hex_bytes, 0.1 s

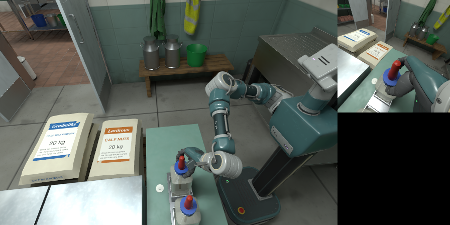R 42 640 324, -40 91 -9, -25 -1 97, 55, tips 14 11 124, 24 82 126, 6 81 125, -10 42 56, -22 41 51. Camera 890, -2 71 70, 100 2 0

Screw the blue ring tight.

8038098048B380566953C8017EC80080080E80080081E8008087EB8157FF7F281C
